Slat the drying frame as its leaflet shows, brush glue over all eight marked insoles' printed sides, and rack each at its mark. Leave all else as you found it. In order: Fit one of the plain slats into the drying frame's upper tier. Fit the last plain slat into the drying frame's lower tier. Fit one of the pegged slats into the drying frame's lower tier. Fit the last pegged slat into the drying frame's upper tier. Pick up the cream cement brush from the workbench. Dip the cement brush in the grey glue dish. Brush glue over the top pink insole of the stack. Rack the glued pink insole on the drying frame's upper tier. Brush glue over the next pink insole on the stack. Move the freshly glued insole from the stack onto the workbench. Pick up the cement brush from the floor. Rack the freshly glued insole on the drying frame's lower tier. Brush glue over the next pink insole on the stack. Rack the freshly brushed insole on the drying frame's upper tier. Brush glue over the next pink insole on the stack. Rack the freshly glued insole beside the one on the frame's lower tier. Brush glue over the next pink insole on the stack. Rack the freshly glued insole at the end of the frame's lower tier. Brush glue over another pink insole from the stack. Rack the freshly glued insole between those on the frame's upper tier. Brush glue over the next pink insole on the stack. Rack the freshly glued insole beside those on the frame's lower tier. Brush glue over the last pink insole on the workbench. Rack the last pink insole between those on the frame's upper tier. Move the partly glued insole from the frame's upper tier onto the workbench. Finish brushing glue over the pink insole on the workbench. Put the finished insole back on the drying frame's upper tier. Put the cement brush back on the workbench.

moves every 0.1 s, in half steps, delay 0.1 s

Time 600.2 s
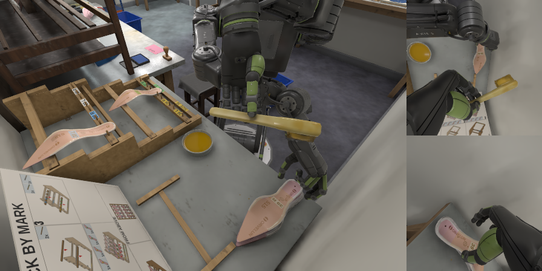C548 R558624315472593475570503429064t515507624i524586625m507586625r490540566l478539559e503579398 L519556314495534406478408468004t513462623i521444627m504442626r488443620l472435610e571543389

R484532491500506503500
R482542490502506501500
R484540488500504500500
R487534491499502502500
R490522496
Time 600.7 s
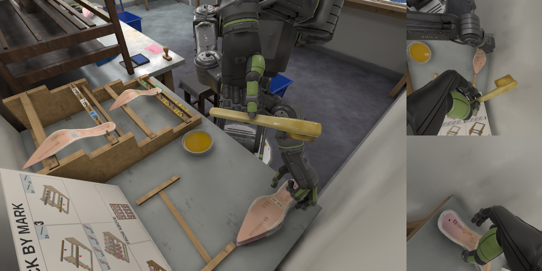C548 R554635311469592477567504426064t515507624i524586625m507586625r490540566l478539559e505584399 L519557314495534406478408468004t513462623i521444627m504442626r488443620l472435610e571543389

R494510500
hold
hold
hold
Rt501508500i497493500m497493500
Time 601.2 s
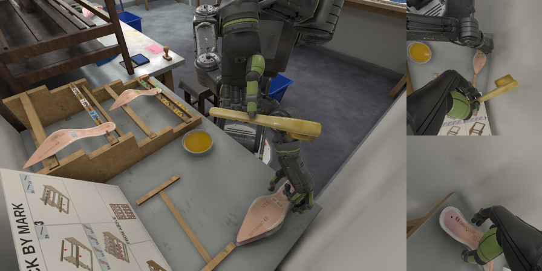C548 R553636311469592477567504426064t515507624i524586625m507586625r490540566l478539559e505585399 L519556314495534406478408468004t513462623i521444627m504442626r488443620l472435610e571543389

Rt502514500i498489500m497491500
Ri498489500m498491500
Rt501507500i500492500m500492500
Rt500504500i499492500m500493500
Rt501507500i499490500m500491500
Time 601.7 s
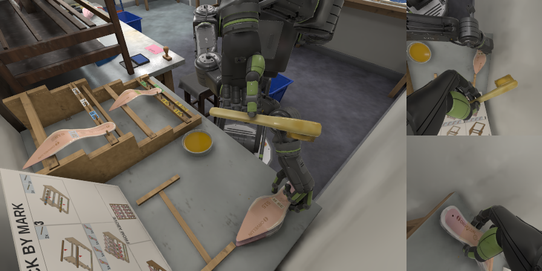C548 R553636311469592477567504426044t517517625i521575626m504576626r490540566l478539559e505585399 L519556314495534406478408468004t513462623i521444627m504442626r488443620l472435610e571543389

Rt501511499i499489499m500491500
Rt501516498i500488498m500490499
Rt501518497i500491498m501490497
Rt500520496i501493498
hold
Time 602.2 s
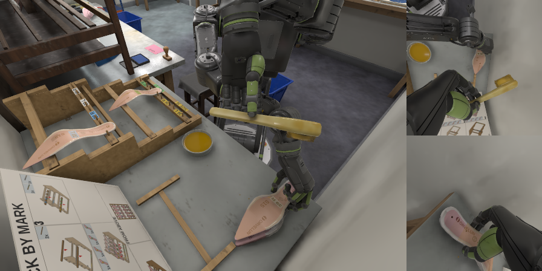C548 R553636311469592477567504426042t517515625i521572626m504572626r490540566l478539559e505585399 L519556314495534406478408468004t513462623i521444627m504442626r488443620l472435610e571543389

hold
hold
hold
hold
hold
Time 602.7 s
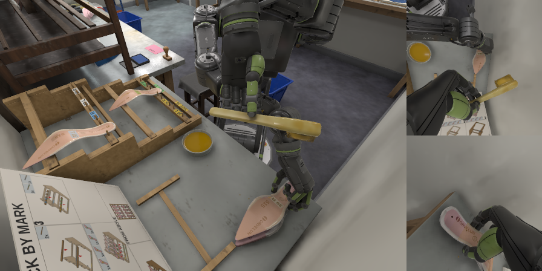C548 R553636311469592477567504426042t517516625i522573626m505573626r490540566l478539559e505585399 L519556314495534406478408468004t513462623i521444627m504442626r488443620l472435610e571543389

hold
hold
hold
hold
hold
